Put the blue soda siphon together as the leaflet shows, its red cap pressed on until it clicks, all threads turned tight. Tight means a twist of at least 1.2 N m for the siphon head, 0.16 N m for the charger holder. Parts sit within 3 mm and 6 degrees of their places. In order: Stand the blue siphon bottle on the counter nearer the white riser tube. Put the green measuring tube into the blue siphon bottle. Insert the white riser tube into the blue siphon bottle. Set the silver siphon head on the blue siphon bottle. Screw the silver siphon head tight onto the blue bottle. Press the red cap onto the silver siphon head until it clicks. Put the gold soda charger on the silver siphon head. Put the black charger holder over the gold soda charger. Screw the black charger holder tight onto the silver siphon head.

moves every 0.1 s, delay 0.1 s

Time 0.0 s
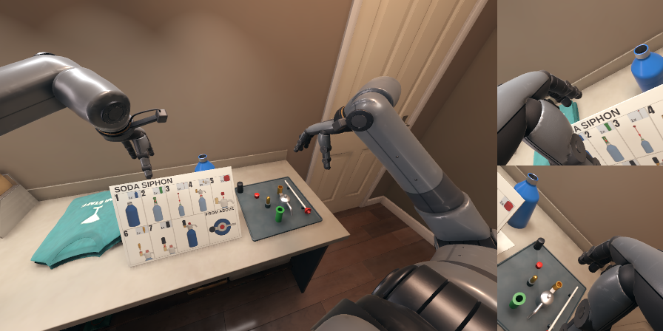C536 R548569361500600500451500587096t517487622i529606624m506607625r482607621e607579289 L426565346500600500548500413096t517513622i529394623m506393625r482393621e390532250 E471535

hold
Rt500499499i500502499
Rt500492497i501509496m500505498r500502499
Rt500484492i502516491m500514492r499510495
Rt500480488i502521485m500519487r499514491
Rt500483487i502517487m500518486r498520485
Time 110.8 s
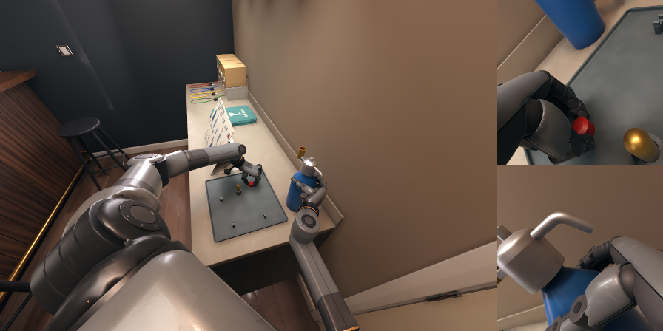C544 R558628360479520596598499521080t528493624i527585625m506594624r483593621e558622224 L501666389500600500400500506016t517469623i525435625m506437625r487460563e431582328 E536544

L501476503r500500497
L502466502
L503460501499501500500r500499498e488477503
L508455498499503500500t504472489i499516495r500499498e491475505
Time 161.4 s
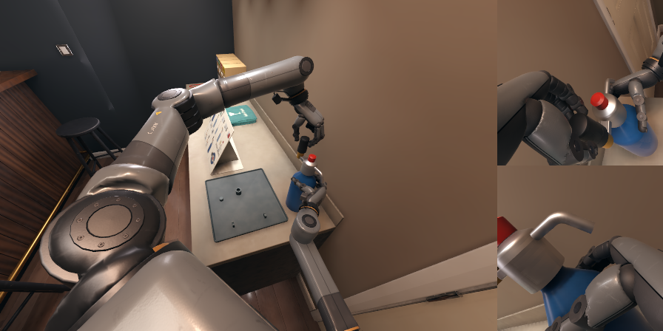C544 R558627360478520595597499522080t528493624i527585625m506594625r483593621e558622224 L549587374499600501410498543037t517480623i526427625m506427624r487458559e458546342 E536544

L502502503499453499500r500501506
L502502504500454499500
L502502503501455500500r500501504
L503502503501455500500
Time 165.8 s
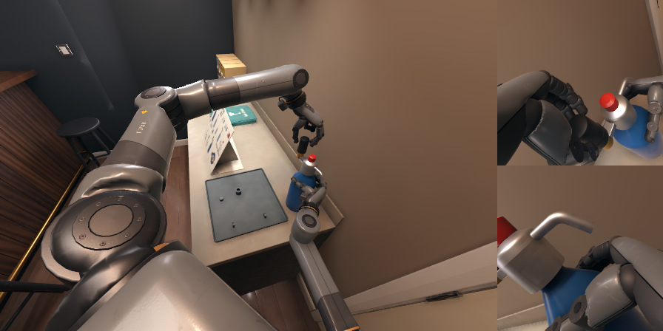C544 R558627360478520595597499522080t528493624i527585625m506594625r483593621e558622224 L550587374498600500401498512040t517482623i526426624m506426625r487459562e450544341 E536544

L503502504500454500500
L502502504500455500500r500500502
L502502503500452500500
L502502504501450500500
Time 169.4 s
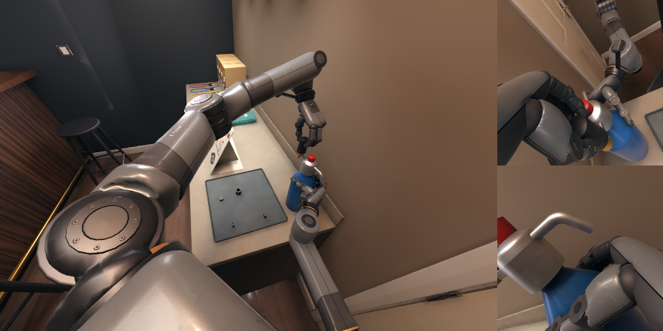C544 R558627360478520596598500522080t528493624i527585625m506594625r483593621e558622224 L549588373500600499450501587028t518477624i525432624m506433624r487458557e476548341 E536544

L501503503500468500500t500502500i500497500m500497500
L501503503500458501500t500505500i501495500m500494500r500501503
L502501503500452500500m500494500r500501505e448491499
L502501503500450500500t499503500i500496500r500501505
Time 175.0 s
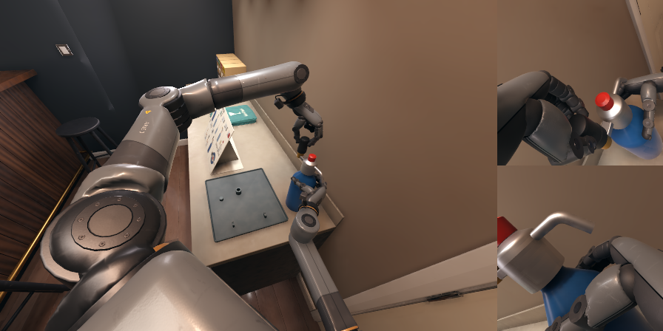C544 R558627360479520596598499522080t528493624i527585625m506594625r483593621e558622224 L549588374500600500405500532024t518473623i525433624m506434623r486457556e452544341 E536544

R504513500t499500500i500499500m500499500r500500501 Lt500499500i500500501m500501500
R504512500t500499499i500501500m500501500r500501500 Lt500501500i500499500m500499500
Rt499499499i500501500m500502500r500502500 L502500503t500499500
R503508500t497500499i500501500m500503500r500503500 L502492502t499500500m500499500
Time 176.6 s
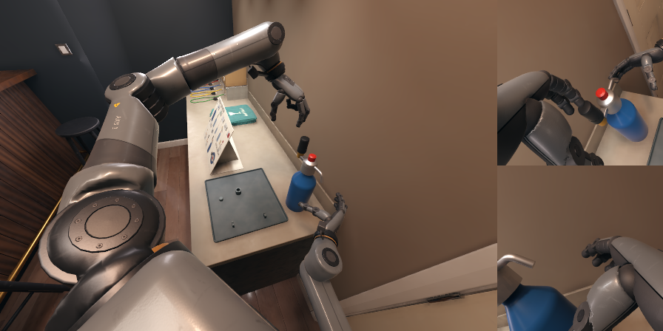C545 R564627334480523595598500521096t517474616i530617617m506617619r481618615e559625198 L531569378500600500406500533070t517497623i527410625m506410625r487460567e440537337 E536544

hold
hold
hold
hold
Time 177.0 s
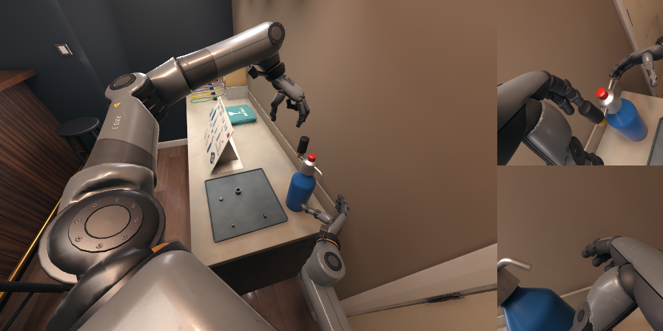C545 R564627332480523595598500521096t517476617i530617617m506617619r481618615e559624195 L531569378499600499406500533070t517497623i527410625m506410625r487460567e440537337 E536544

L501500500
hold
hold
hold
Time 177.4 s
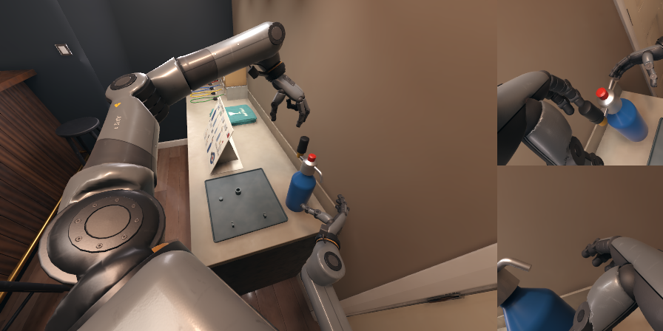C545 R564627332480523595598500521096t517476617i530617617m506617619r481618615e559624195 L531569378499600500406500533070t517497623i527410625m506410625r487460567e440537337 E536544

hold
hold
R500500499
hold
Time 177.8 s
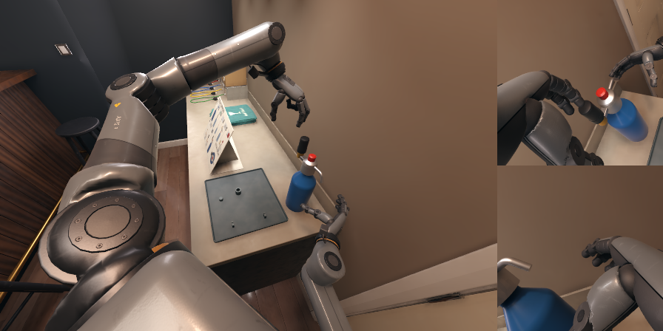C545 R564627332480523595598500521096t517476617i530617617m506617619r481618615e559624195 L531569378499600500406500533070t517497623i527410625m506410625r487460567e440537337 E536544

hold
hold
hold
hold
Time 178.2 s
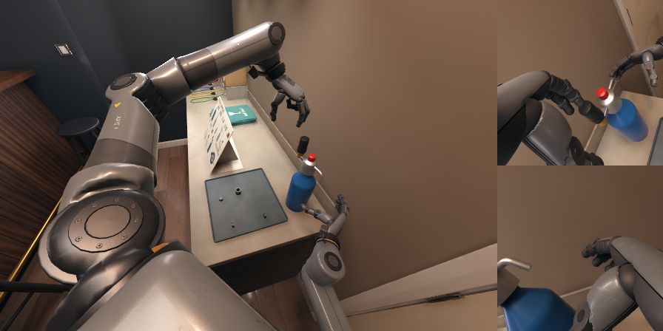C545 R564627332480523595598500521096t517476617i530617617m506617619r481618615e559624195 L531569378499600500406500533070t517497623i527410625m506410625r487460567e440537337 E536544

done
